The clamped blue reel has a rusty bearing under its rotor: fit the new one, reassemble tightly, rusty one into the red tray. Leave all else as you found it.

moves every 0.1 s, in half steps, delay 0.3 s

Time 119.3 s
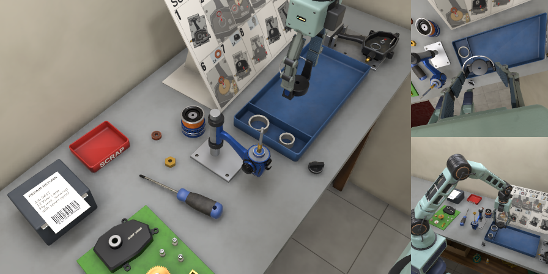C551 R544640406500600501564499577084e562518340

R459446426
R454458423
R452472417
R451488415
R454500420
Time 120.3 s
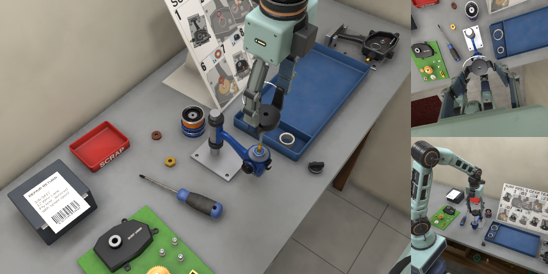C551 R522624369501600501564499577084e556501308

hold
hold
R501514502
R501530502
R500538500
R500538500
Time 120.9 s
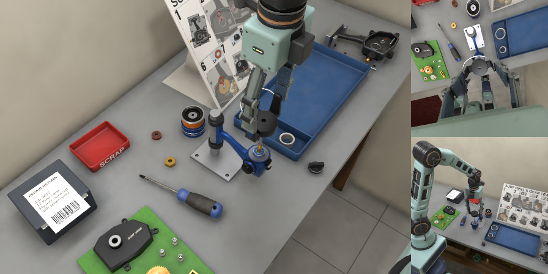C551 R521626368500600500564500577084e556501309

R500542500500498500500
R500546500e496516537
R500540500
R502528499
R502522499
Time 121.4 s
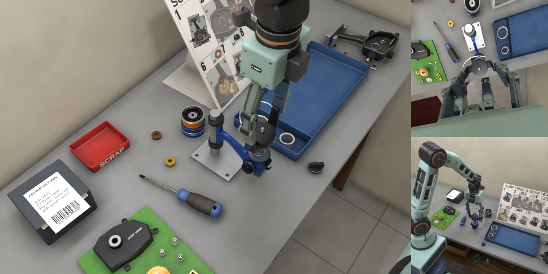C551 R521636368500600500563500577084e554504316

R502522499
R500520500
R500518500
R500512500
hold
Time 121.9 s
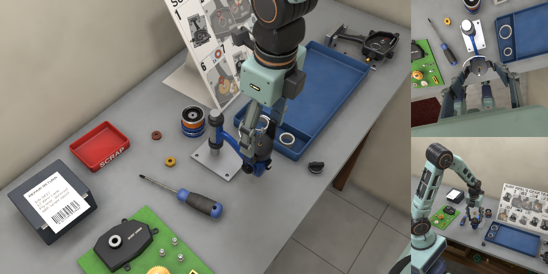C551 R521644368500600500563500578084e553507322

R500502500
hold
hold
R500500500
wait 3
R500500500500500500516
hold
hold
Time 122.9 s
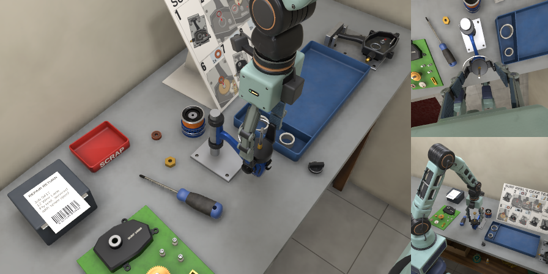C551 R521647368500600500563500578084e552508324

hold
hold
hold
R500490500
R500468500
R498444501
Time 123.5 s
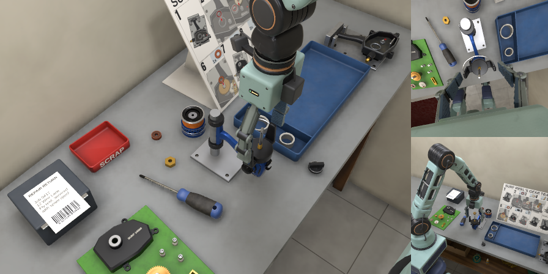C551 R521647368500600500563500578100e552508324

R496430501
R479436505498500501460
R446462513498496501460
R414490520499494498460
R401506525499494498460
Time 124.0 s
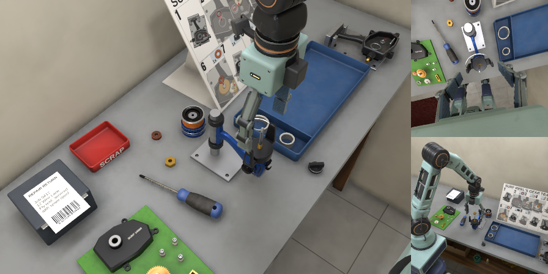C551 R521636368500600500563500577100e555504316

R398510525500494500460
R399510524501494502471
R399512524501492502500
R401518525500492500500
R413534522501492502500
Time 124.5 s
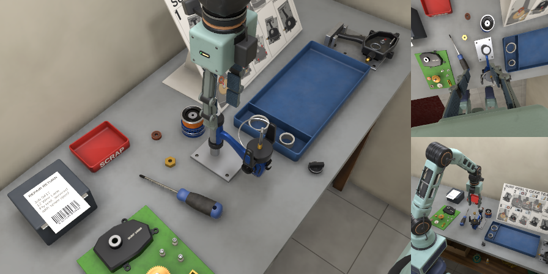C551 R500632374501600500560500580051e546508323

R435562516501492502500
R464586511501492502500
R485602506501492502500
R497602502501494502500
R502602499501494502500
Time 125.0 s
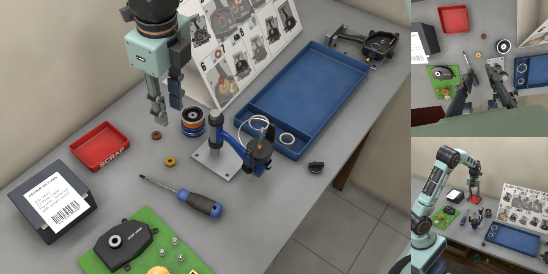C551 R476640380501600499554500584036e532521334

R502594499501494502500
R502572499501496502500
R501546502
R500526500501498502500
R500512500
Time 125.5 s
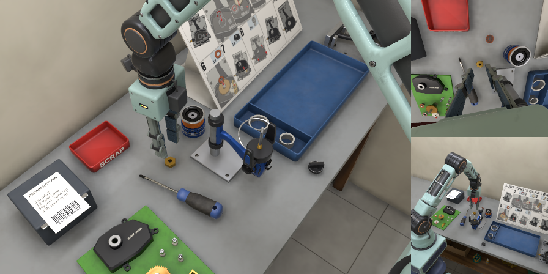C551 R474668380501600499548500588036e523536344

hold
hold
hold
R502510499
R503520498e498512508
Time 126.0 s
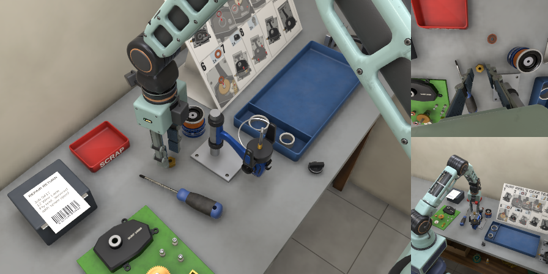C551 R474675381500600500547500588036e521540345

R503522498e498514508
R502516499e496510505
R500510500e497506502
Re498504501
hold
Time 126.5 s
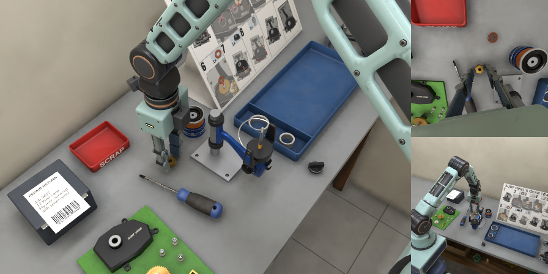C551 R475678380500600500547500588036e521541347

R500500500502500499464
hold
hold
hold
hold
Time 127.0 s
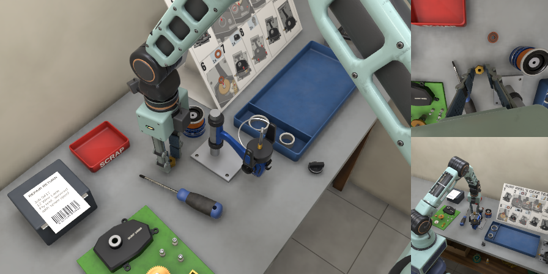C551 R475679380500600500547500588030e520542347

hold
hold
hold
R500474500500490500500
R500446500498480501500
R500420500498474501500
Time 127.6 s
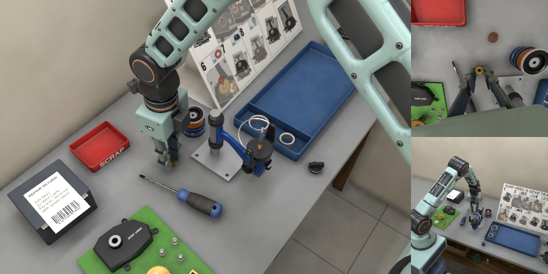C551 R475679380500600500547499588022e520542346

R500408500499470498500
R500400500499466498500
R500400500500464500500
R501402502500464500500
R504406499499466498500
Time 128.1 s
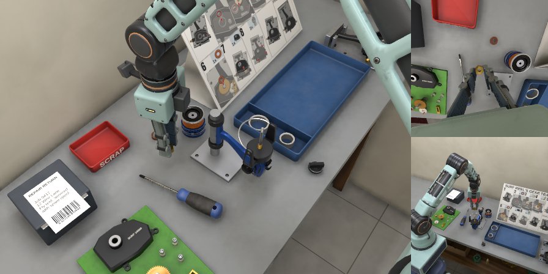C551 R475664380500600500530500595022e526533344

R518420495497466499500
R538438491498466501500
R563458486500466500500
R578474480500466500500
R589486477499466498500
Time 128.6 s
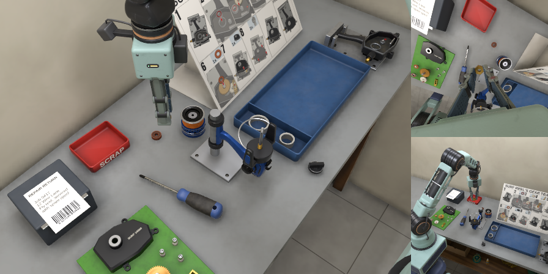C551 R476639380500600500498500600022e537521337

R594490478499466498500e563468471
R596492477499466498500
R596492477499466498500
R593492477498466501500
R584498478500468500500
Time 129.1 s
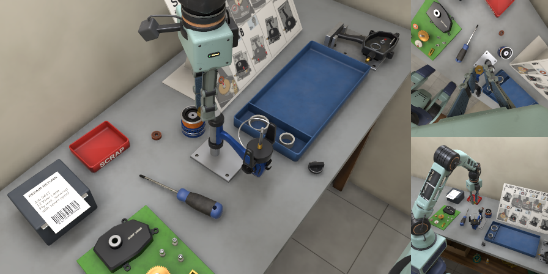C551 R497631374500600501466499594022e553511329

R559510486499478498500
R525520495
R510520500499496498500
R504510499
hold
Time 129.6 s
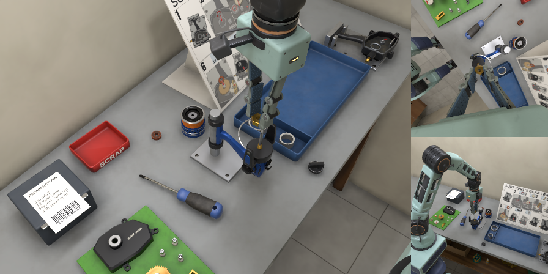C551 R520631368499600500441499581022e564504318

hold
hold
R501510502
R502522503
R501536502
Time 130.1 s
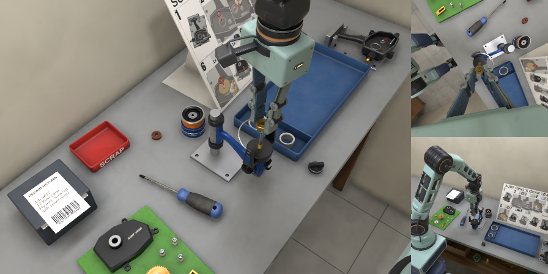C551 R521634368500600500440500580022e564505319

R500544500
R500546500
R500538500
R502530499
R502520499
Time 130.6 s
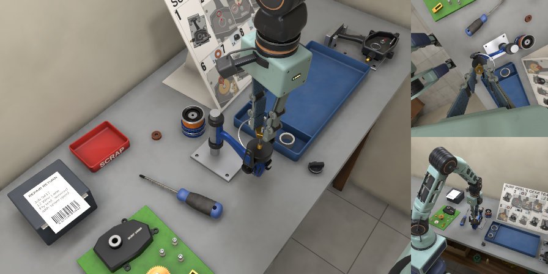C551 R521641369500600500440500580022e563507325

R500514500
R500512500
R500510500
hold
hold
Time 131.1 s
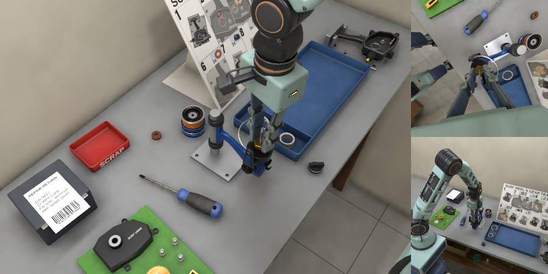C551 R522648369500600500440500580022e562510330

R502504499500544500500
R502504499499588498500
R502504499499606498500
R502504499500608500500
R502504499499610498500
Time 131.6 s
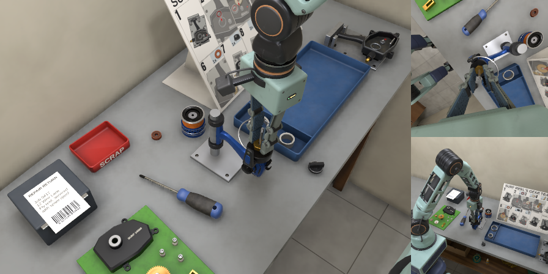C551 R521649369500600500450500587022e560511330

R501504497499610498500
R501504497500608500500
R501502497500606500500
R499502498499608498500
R499502498500610500500e478500493
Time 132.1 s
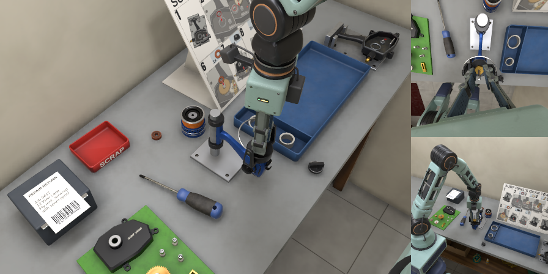C551 R521649368500600500545500589022e552509326

R500502500500606500500
R500502500498606501500
R500502500500608500500
R500502500500608500500
R500502500500606500500
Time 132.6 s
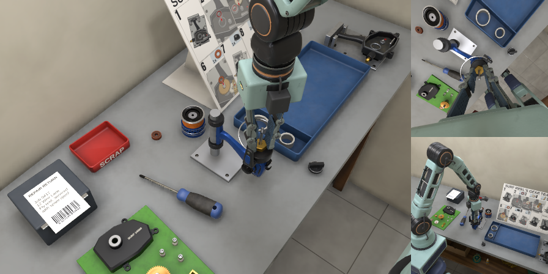C551 R521649368500600500599500512022e546508323

R498502501500608500500
R499502503500606500500
R499502503500606500500
R501502502500608500500
R501502502501606502500
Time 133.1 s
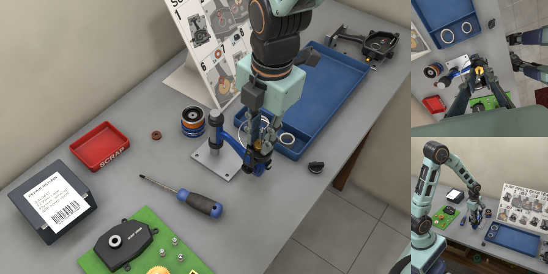C551 R521649368500600500563500423022e538509319

R502502503501606502500
R502502503500600500500
R501502502500564500500
R501502502
hold
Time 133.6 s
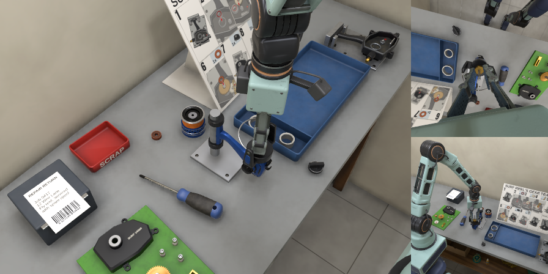C551 R520649368500600500471500404022e531510316

hold
R500500500500500500500
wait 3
R500500500500500500510
R500500500500500500509
hold
hold
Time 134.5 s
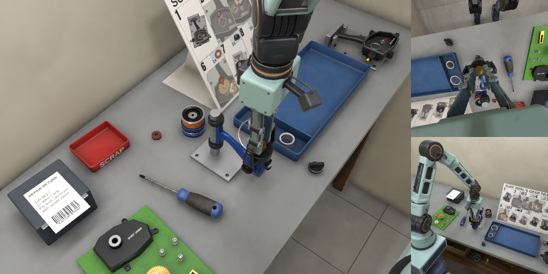C551 R521649368500600500445500417022e528511314

R500500500500482500500
R501502502500442500500
R501502502500408500500
R501500502500392500500
R502500499500390500500
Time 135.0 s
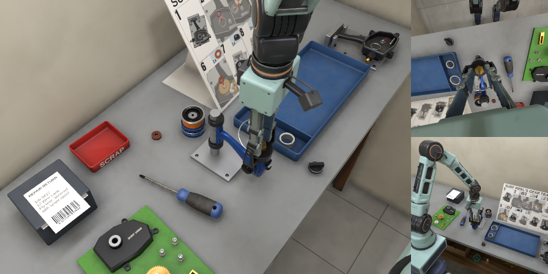C551 R521649368500600500449500414031e529510315

R502500499500392500500
R500500500500394500500
R500500500500392500500
R500500500500392500500
R502500499500392500500
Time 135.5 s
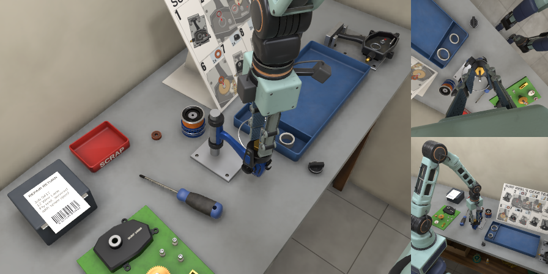C551 R521650368500600500539500408031e536509318

R502500499500392500500
R499500498500392500500
R500500500500392500500
R500500500500392500500
R500500500500392500500
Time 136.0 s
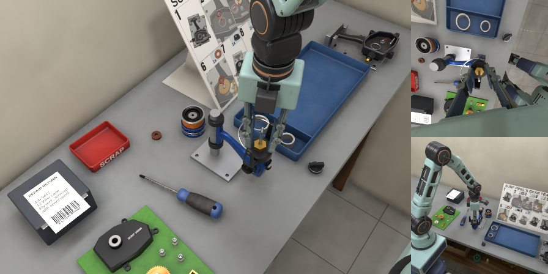C551 R521650368500600500599500484031e543509322

R500500500500394500500
R500500500500392500500
R500500500500392500500
R500500500500392500500
R500500500500392500500
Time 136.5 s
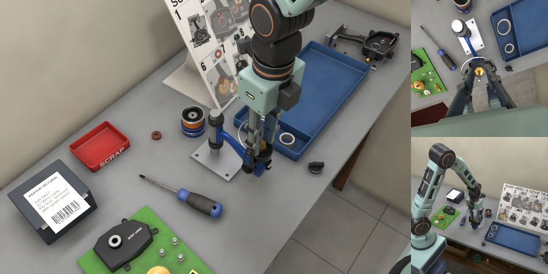C551 R521650368500600500566500575031e550509325

R500500500500390500500
R500500500500392500500e535508519
R499500498500394500500
R500500500500392500500
R500500500500392500500
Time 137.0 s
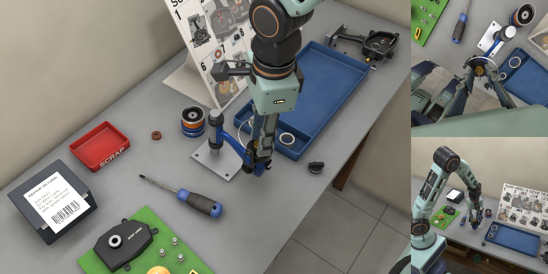C551 R521649368500600500472500596031e557510329

R500500500500392500500
R499500498498410501500
R500500500498450501500
hold
hold
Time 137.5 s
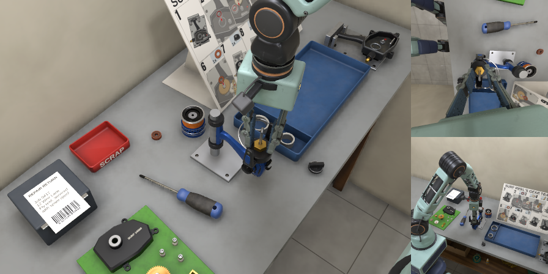C551 R521649368500600500404500527031e566513334

R499500498500502500469
hold
R500500500
hold
hold
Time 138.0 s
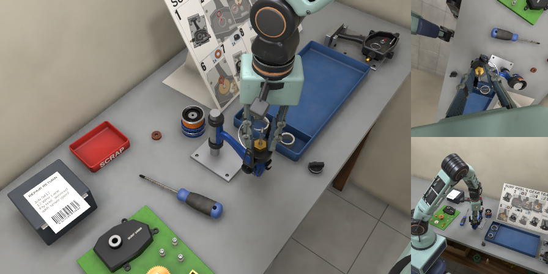C551 R521649368500600499400500506029e568514335

hold
R500500500500516500500
R500500500500558500500
R500500500502592499500
R500500500502606499500
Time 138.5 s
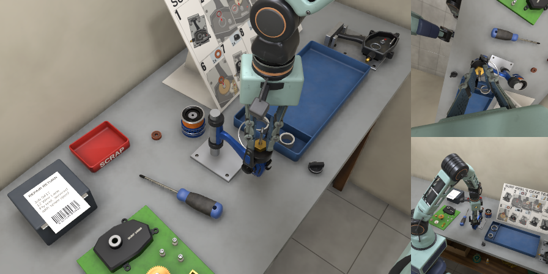C551 R521649368500600499400500506022e568514335

R501500502500608500500
R501500502499606498500
R501500502499606498500
R501500502499606498500
R503500501499610498500
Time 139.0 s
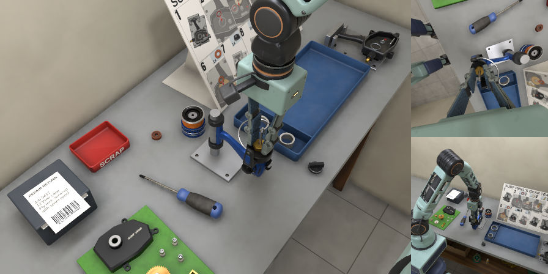C551 R521649368499600500434500575022e561511331

R503500501499608498500
R503500501499608498500
R503500501499608498500
R502500499499608498500
R502500499499608498500e479500490
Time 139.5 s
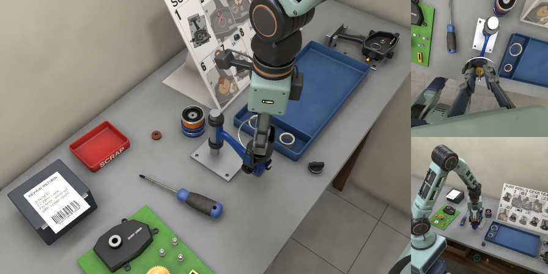C551 R521649368499600500527500596022e553509327

R502500499497606499500
R502500499498606501500
R502500499500610500500
R502500499500610500500
R502500499500608500500
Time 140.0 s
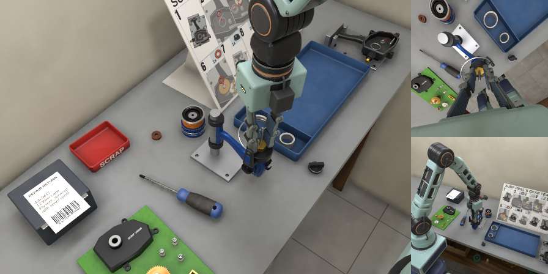C551 R521650368500600500596500529022e546509323

R500500500500606500500
R500500500500608500500
R500500500500608500500
R500500500500606500500
R500500500500608500500
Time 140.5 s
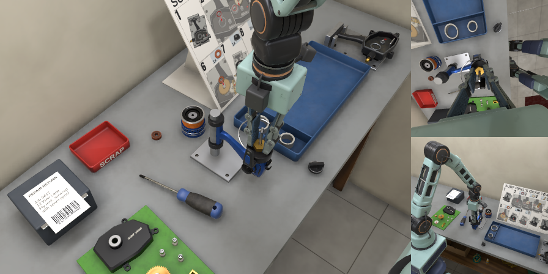C551 R521650368500600500575500434022e539509320

R501500502500606500500
R501500502500608500500
R501500502501592502500
R501498502501550502500
hold
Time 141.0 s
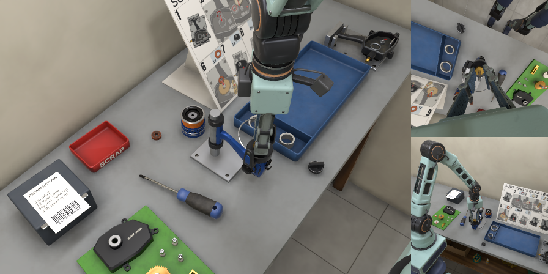C551 R521650368500600500485500401022e531510316

hold
R501498502500498500510
R501498502500498500509
hold
R500500500
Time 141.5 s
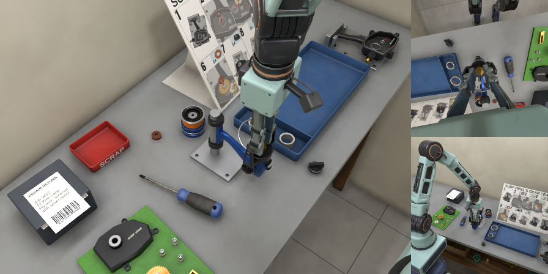C551 R521650368500600500445500417022e528511314

R499502498500496500500
R500502500500464500500
R500500500500422500500e526494513
R500500500500398500500
R500500500500392500500
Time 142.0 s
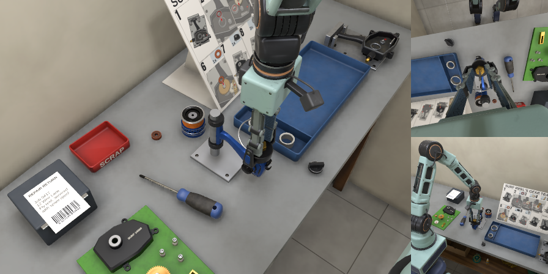C551 R521650368500600500446500416031e528511314

R500500500500392500500
R500500500500392500500
R500500500500392500500
R500500500500394500500
R500500500500392500500
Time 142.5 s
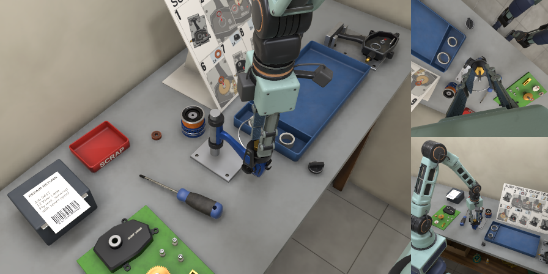C551 R521650368500600500530500405031e535509318

R500500500500392500500
R500500500500392500500
R500500500500392500500
R499500498500394500500
R499500498500394500500
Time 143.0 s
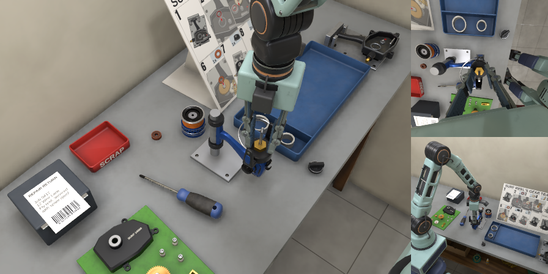C551 R521650368500600500597500474031e542509321

R500500500500392500500
R500500500500392500500
R500500500500392500500e533504519
R500500500500392500500
R500500500500394500500
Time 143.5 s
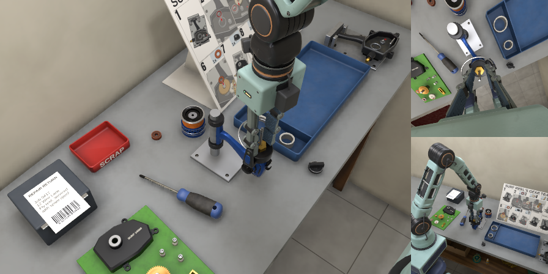C551 R521650368500600500573500568031e549509325

R500500500500394500500
R500500500500392500500
R500500500500394500500
R500500500500392500500
R500500500500394500500
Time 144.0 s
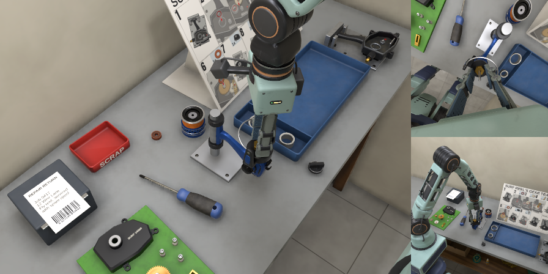C551 R521650368500600500481500598031e557510329

R500500500500392500500
R499500498498396501500
R500502500498430501500
R500502500500472500500
R499500498
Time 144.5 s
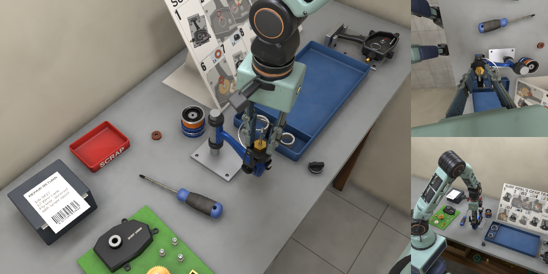C551 R521649368500600500407500537031e565512333

R500500500500500500469
hold
R500500500
hold
hold
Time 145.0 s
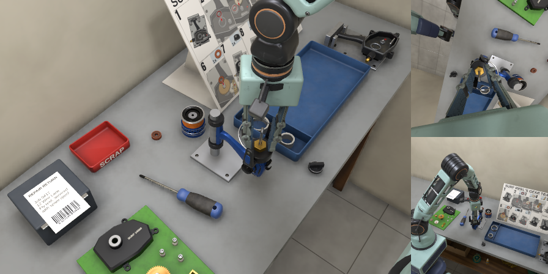C551 R521650368500600500400500505031e568514335

hold
R500500500500504500500
R500500500500538500500
R500500500500578500500
R500500500500600500500
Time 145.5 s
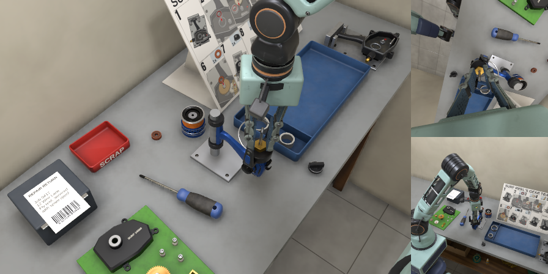C551 R521650368500600500400500505022e568514335

R500500500500608500500
R500500500500608500500
R500500500499606498500
R500500500499606498500
R500500500500608500500
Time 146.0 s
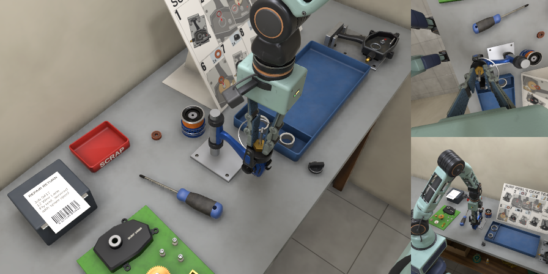C551 R521650368500600500427500568022e562511332

R500500500499608498500
R500500500499606498500e478496489
R500500500500608500500
R500500500500610500500
R500500500499610498500
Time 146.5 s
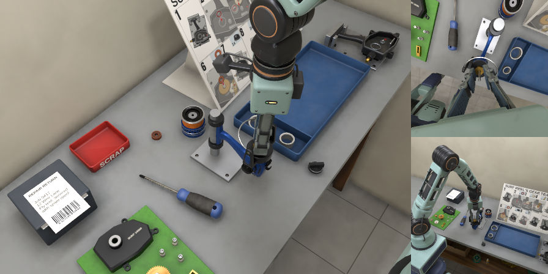C551 R521650368500600500517500599022e553509327

R500500500500606500500
R500498500500608500500
R500498500500606500500
R501498502500608500500
R501498502500610500500
